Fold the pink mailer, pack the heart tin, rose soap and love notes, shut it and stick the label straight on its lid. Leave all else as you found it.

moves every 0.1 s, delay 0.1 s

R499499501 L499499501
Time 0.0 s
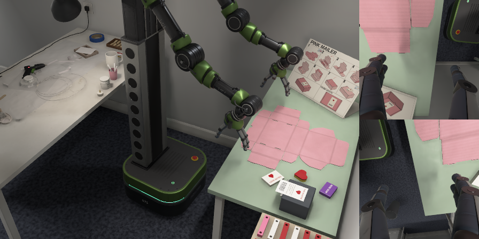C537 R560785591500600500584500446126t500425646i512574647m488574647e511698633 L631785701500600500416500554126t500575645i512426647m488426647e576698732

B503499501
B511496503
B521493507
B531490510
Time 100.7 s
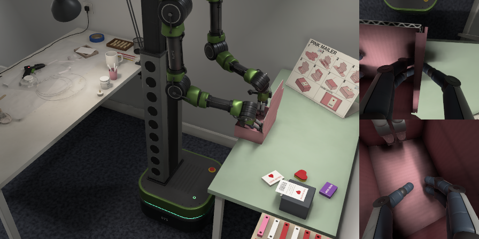C537 R597804640554579530568480429022t500480646i512519647m488519646e499740637 L612803671506600493550503586007t500512645i512487646m488487646e551740731

L500501500500500499500t500499500i500501500
Rt500492502 L500501500500499499500t500501500i500499500m500499500
Lt500503500i500497500m500497500
L500496500499499500500t500504500i500496500m500496500
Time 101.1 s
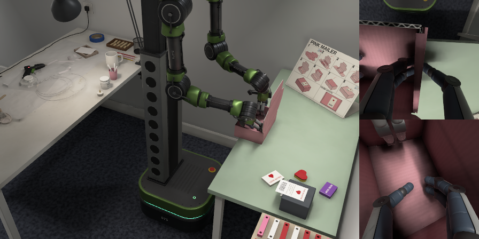C537 R597804640554579530568480429023t500480646i512519647m488519646e499740637 L612803671507600493550502586009t500512645i512486647m488487646e551740731

L500485500495499501500t500505500i500495500m500495500
R499506500497500500500 L501473501491498503500t500505500i500497500m500497500
R501499501494500500500 L501463502489498507500t500504500i500498500m500498501
R503493502490500501500 L502459503489499510500
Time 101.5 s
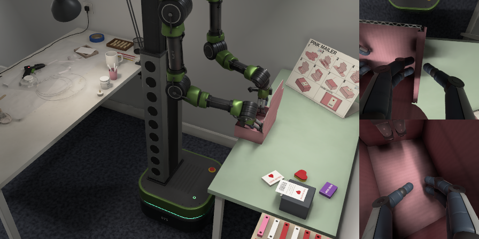C537 R597804640553579529568480430023t500479645i512519647m488519646e499740637 L612798671505599487549509587019t500518645i512482647m488482646e550740732

R508491505483499501500 L502457502491500509500
R512491507476498501500t500496501 L503459506494501507500t500501500
R514493509472497501500t500502499 L505467520497501504500
R515495509471497501500t500506498 L509475537499501503500
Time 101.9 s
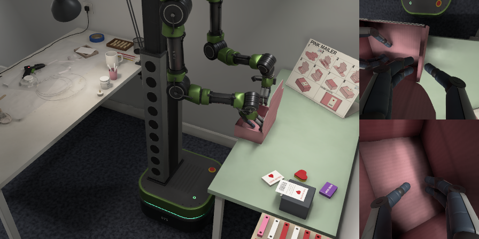C537 R600802641552585513570467436029t500473647i512519647m488519646e498740637 L613783672496597478547522585021t500520645i512481647m488481647e550740733

R515496509471498502500t500506498 L514480553500500502500
R516497507474498501500 L517481560500500502500
R518498501483499501500 L517482561500500502500
R519499494t500501500 L515483556
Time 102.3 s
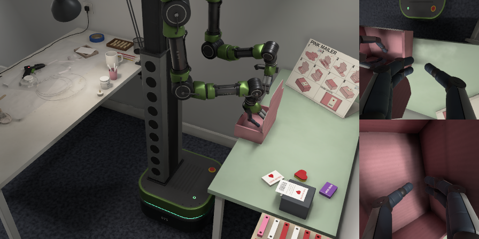C537 R605801643550586489572452450024t500479645i512519647m488519646e503740638 L617777687493597477547524585022t500520645i512481647m488481647e547740736

R520499490498500500500 L512486546501500501500
R519500488 L509490534
R520500488 L505494519
R518500489
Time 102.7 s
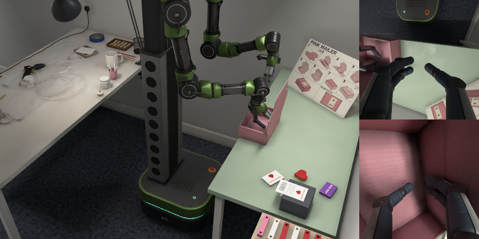C537 R611800640549585483572449454023t500479645i512519647m488519646e510739638 L622772703491597476546525585022t500520645i512481647m488481647e544740737

hold
R505499497
hold
hold
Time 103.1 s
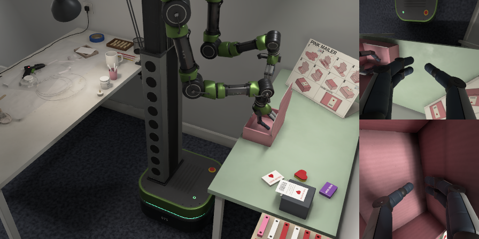C537 R616801637550585483572449454023t500480645i512519647m488519646e515738638 L623771705491597477547524585022t500520645i512481647m488481647e544740737

hold
hold
hold
R499500499 L498499500
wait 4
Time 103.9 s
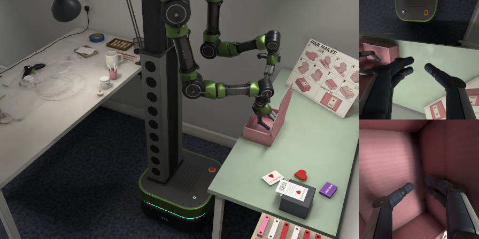C537 R616801637550585483572449454023t500480645i512519647m488519646e515738638 L622771705491597477547524585022t500520645i512481647m488481647e544740737

hold
B502500500
B504500500
B506500500
R500500499 B507500500
B508500500
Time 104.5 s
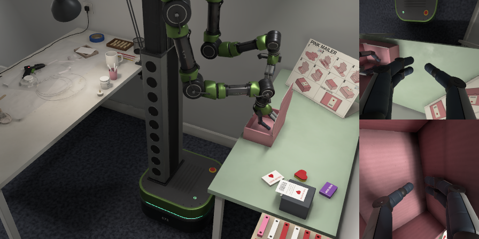C537 R617801637550585483572449454023t500480645i512519647m488519646e516738637 L623771705491597477547524585022t500520645i512481647m488481647e545740736

B509500500
B510499500
B510499500
B510500500
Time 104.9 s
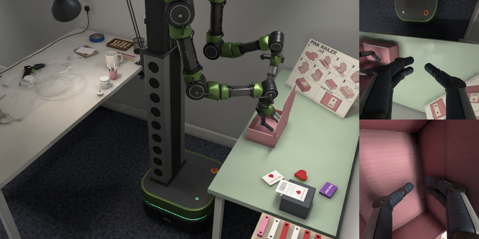C537 R621801634550585483572449454023t500480645i512519647m488519646e520738635 L627771703491597477547524585022t500520645i512481647m488481647e549740734

B510500500
B510500500
B510500500
B509500500
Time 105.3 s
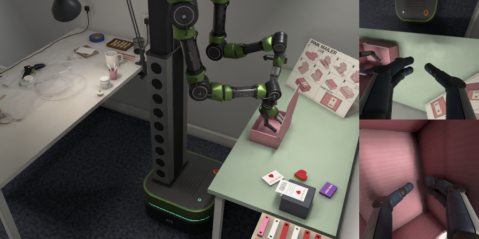C537 R624801632550585483572449454023t500480645i512519647m488519646e523738633 L630771701491597477546524585022t500520645i512481647m488481647e552740732

B508499500
B506500500
B504500500
B503500500
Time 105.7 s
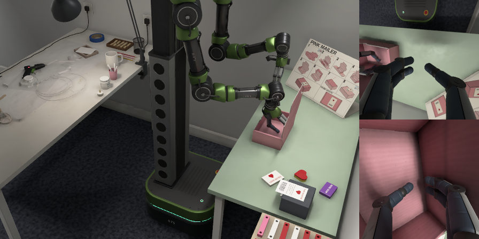C537 R627801631550585483572449454023t500480645i512519647m488519646e526738631 L633771699491597477546524585022t500520645i512481647m488481647e555740731

hold
hold
B502500500
B504500500
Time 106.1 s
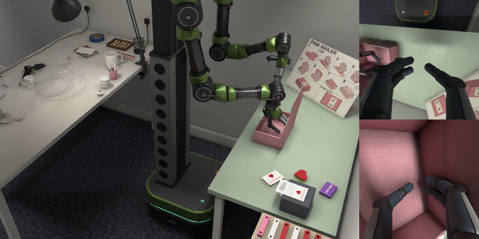C537 R628801630550585483572449454023t500480645i512519647m488519646e527738631 L634771699491597477546524585022t500520645i512481647m488481647e556740730

B506500500
B507500500
B508500500
R499499500 B509500500
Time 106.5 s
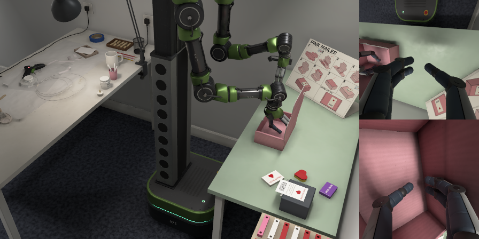C537 R630801629550585483572449454023t500480645i512519647m488519646e529738630 L636771698491597477546524585022t500520645i512481647m488481647e558740729

B510499500
B511499500
B511500501
B510500500
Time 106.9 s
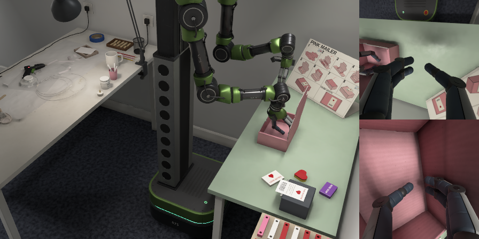C537 R633800627550585483572449454023t500480645i512519647m488519646e532738628 L639771696491597477546524585022t500520645i512481647m488481647e561740727

B510500500
B509500500
B509500500
B507499500
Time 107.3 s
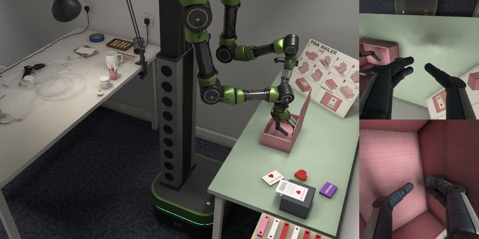C537 R637801625550585483572449454023t500480645i512519647m488519646e536738626 L643771694491597477546524585022t500520645i512481647m488481647e565740725

B506499500
B504500500
B503500500
hold
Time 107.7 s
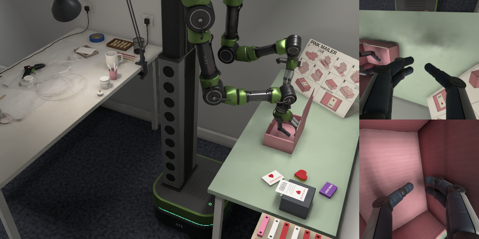C537 R639801624550585483572449454023t500480645i512519647m488519646e538738625 L645771692491597477546524585022t500520645i512481647m488481647e567740724

B501500500
B502500500
B504500500
B506500500
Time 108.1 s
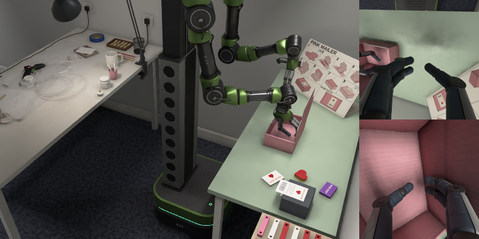C537 R640800624550585483572449454023t500480645i512519647m488519646e539738624 L646771692491597477546524585022t500520645i512481647m488481647e568740724

B507500500
B509500500
B510500500
B510500500
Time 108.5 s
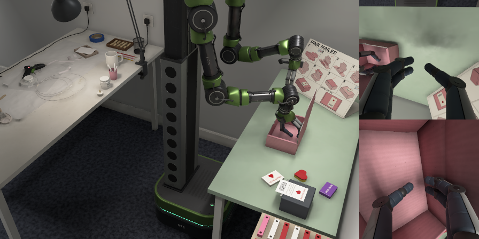C537 R643801622550585483572449454023t500480645i512519647m488519646e541738623 L648771691491597477546524585022t500520645i512481647m488481647e570740722

B510499500
B510499500
B510500500
B510500500
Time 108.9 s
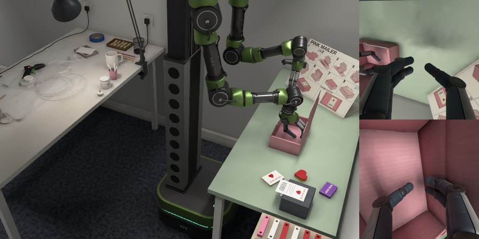C537 R646801620550585483572449454023t500480645i512519647m488519646e545738621 L652771689491597477546524585022t500520645i512481647m488481647e574740720

B510500500
B509500500
B507500500
B506500500
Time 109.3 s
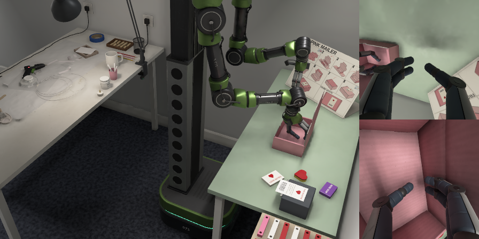C537 R650801618550585483572449454023t500480645i512519647m488519646e549738619 L656771687491597477546524585022t500520645i512481647m488481647e578740718

B504500500
hold
B501500500
B502500500
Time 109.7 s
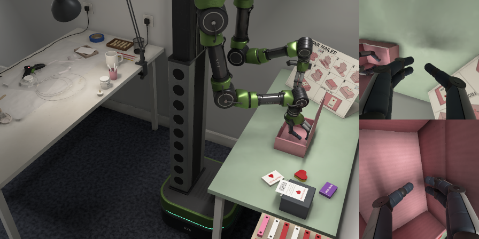C537 R651801617550585483572449454023t500480645i512519647m488519646e550738618 L657771686491597477546524585022t500520645i512481647m488481647e579740717

B503500500
B505499501
B507499501
B509500500
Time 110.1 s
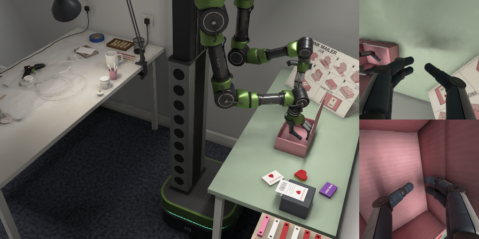C537 R652800617550585483572449454023t500480645i512519647m488519646e551738617 L658771685491597477546524585022t500520645i512481647m488481647e580740717

B510500499
B510500500
B510500500
B510500500
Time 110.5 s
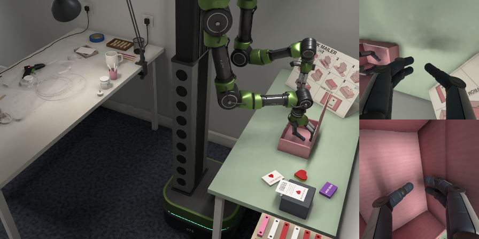C537 R656801615550585483572449454023t500480645i512519647m488519646e555738615 L662771683491597477546524585022t500520645i512481647m488481647e584740715

B509499500
B508499500
B507500500
B505500500
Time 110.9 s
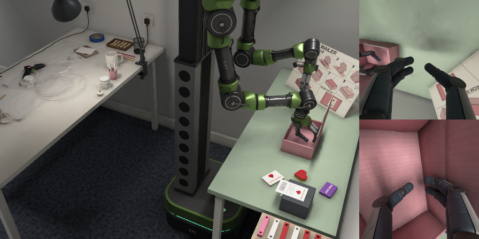C537 R659801613550585483572449454023t500480645i512519647m488519646e558738613 L665771682491597477546524585022t500520645i512481647m488481647e587740713

B503500500
hold
hold
hold
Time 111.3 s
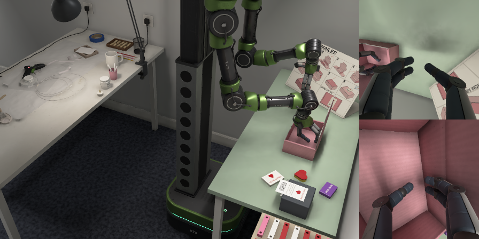C537 R661801612550585483572449454023t500480645i512519647m488519646e559738613 L667771681491597477546524585022t500520645i512481647m488481647e588740712

hold
hold
R492489504500500499500t500497500i500503500m500503500 L499508498495498497500t500503501i500497500m500497500
R485478508499500498500t500489500i500511500m500511500 L498517495489496493500t500508501i500492500m500492500
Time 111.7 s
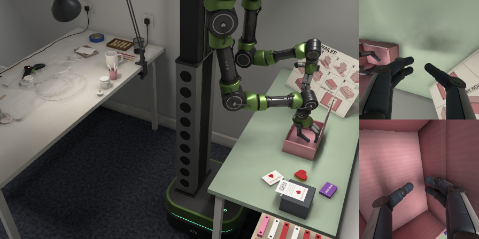C537 R660801612550585483572449454023t500480645i512519647m488519646e559738613 L666771681491597477546524585022t500520645i512481647m488481647e588740712

R480465510497500494500t500481500i500519500m500519500 L496528493483494489500t500507500i500493500
R481457508495498491500t500476500i500524500m500525500 L494532491480493487500
R483456494494486491500t500476500i500524500m500525500 L494531491481493488500
R485459480493473493500 L496526492483493490500
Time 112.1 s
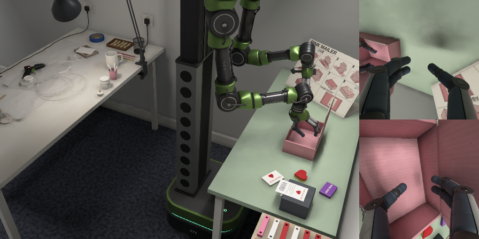C537 R656793615553583482570445455050t500465646i512533647m488532647e551739613 L666778679500594465545532584035t500527646i512475647m488475647e578739716

R482467466493464495500 L498516494489495493500
R478475459494461496500
R473484456494461496500m500501500
R471492456494462495500i500501500
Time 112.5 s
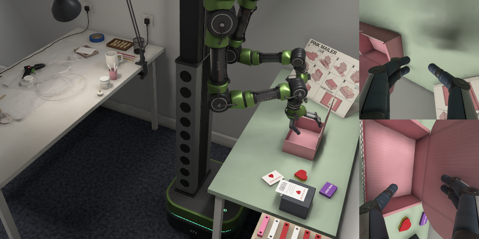C537 R651779608564577494575436481090t500446646i512552647m488553647e543740612 L665786676512585449543542580037t500528645i512474647m488473647e569737718

R473499457493462495500
R478504457492461496500
R484509458490459499500
R488513457488459502500
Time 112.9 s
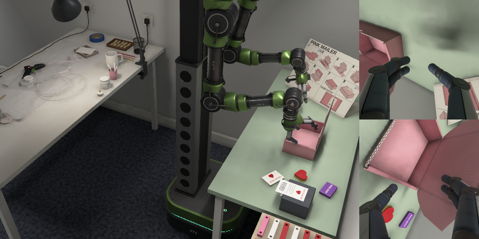C537 R642777594565574518571432520091t500446646i512553647m488553647e538740614 L665786676513585449543542580037t500528645i512474647m488473647e569737718

R490515458487459507500
R491516458486461512500
R493515460483464517500
R495516462479467519500
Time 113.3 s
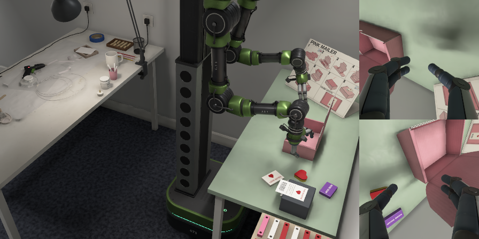C537 R638781579549579537554440559091t500446646i512553647m488553647e547740609 L665786676513585449543542580037t500528645i512474647m488473647e569737718

R496519465473470515500
R497522467469472509500
R498522471469474503500
R498519476472476500500
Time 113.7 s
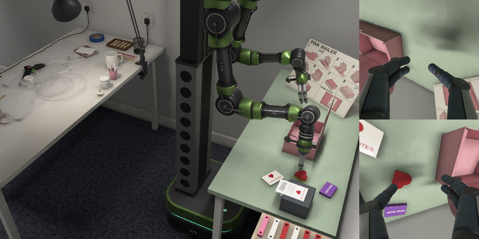C537 R635789564517596524531472591091t500445646i512553647m488553647e554739606 L666786676513585449543542580037t500528645i512474647m488473647e569737718

R499512486481483498500
hold
R500501499
hold
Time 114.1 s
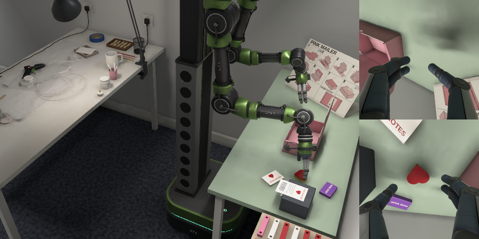C537 R635794558514599503510496599091t500445646i512553647m488553647e550739608 L665786676513585449543542580037t500528645i512474647m488473647e569737718

hold
hold
R500507500500501500500t500505500i500496500m500496500
R501514499
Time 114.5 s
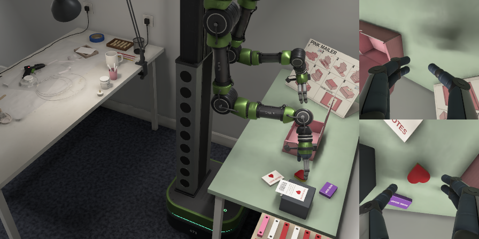C537 R635794557514599502509496599091t500445646i512553647m488553647e550739609 L665786676513585449543542580037t500528645i512474647m488473647e569737718

R501519499i500496500m500496500
R501520500499501500500t500505500i500496500m500495500
R500520500t500505500i500495500
R500518501t500505500m500495500
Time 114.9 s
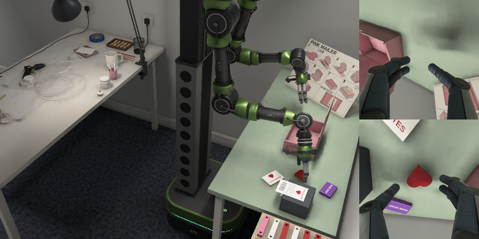C537 R635800557514599502510496599081t500451646i512548647m488549647e551739608 L665786676513585449543542580037t500528645i512474647m488473647e569737718

R499512500t500505500i500495500m500495500
Rt500505500i500495500m500495500
Rt500505500i500495500m500495500
Rt500505500i500495500m500495500
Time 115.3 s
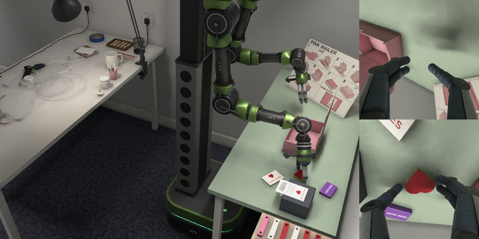C537 R636805557514599501511497599069t500457646i512543647m488543647e551739608 L665786676513585449543542580037t500528645i512474647m488473647e569737718

Rt500505500i500495500m500495500
Rt500505500i500495500m500495500
Rt500505500i500495500m500495500
Rt500501500i500495500m500499500
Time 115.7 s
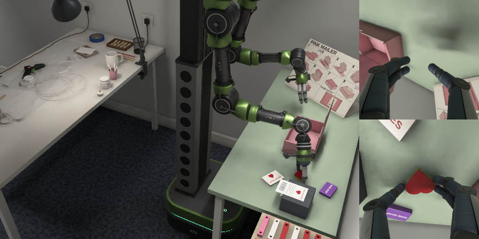C537 R636805557514599501511497599059t500462646i512538647m488538647e551739608 L665786676513585449543542580037t500528645i512474647m488473647e569737718

Ri500495500
Rt500503499i500498499m500498499
Rt500508498i500497499m500495499
Rt500511498i500495499m500493499
Ri500494499
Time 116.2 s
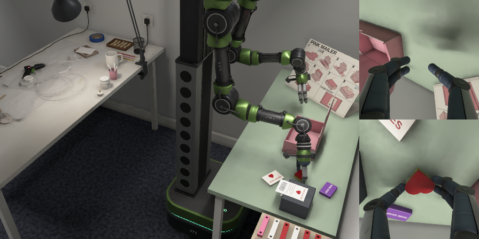C537 R636805557514599501511497599054t500464645i512535647m488537646e551739608 L665786676513585449543542580037t500528645i512474647m488473647e569737718

Ri500493499m500492499
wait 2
R500494501
R499487502
R499478510500501500500
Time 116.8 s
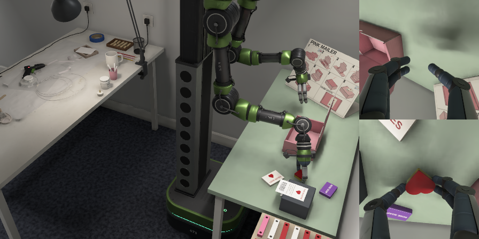C537 R636804557514599501511497599053t500465645i512535647m488537646e551739608 L665786676513585449543542580037t500528645i512474647m488473647e569737718

R498471520500502500500
R495464535501502501500
R493460547
R491462555501499500500
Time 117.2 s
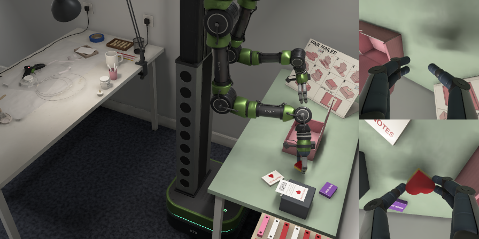C537 R635794565514599501513497599053t500465645i512535647m488537646e549739610 L665786676513585449543542580037t500528645i512474647m488473647e569737718

R493466558501499498500
R496472559501502498500
R503477559501506498500
R512486560501511498500
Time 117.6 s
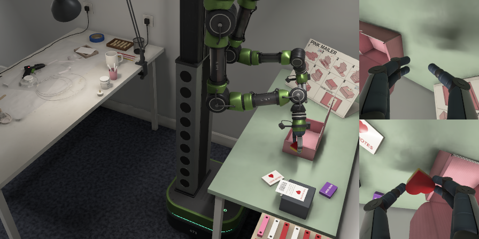C537 R633783584515599502513496599053t500465645i512535647m488537646e543740612 L665786676513585449543542580037t500528645i512474647m488473647e569737718

R520495560499515496500
R524503557496518489500
R524506552492520482500
R519505545490519476500
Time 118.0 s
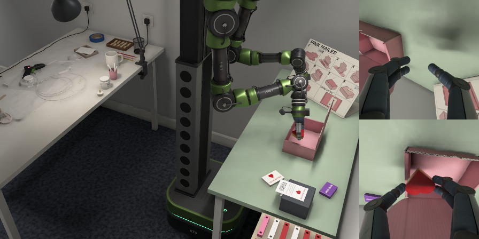C537 R640781603523597495530498595053t500465645i512535647m488537646e548740613 L666786676513585449543542580037t500528645i512474647m488473647e569737718

R514502537490517475500
R508500523493511481500
hold
R501499503500502496500
